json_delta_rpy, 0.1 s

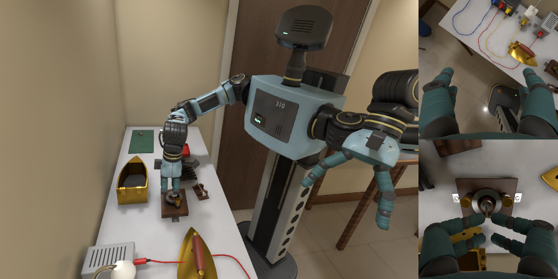R 488 -48 69, 8 -3 -100, 33 94 0, 7, tips 19 -12 109, 19 12 109, -19 12 109, -19 -12 109. L 316 376 317, 42 8 -90, 27 -96 4, 112, tips 19 66 131, 19 -66 131, -19 -66 131, -19 66 131. Base. Camera 720 496 583, -51 -73 -46, -84 53 10

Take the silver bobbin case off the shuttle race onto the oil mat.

{"right": {"position": {"x": -0.5, "y": -0.4, "z": -5.0}}}
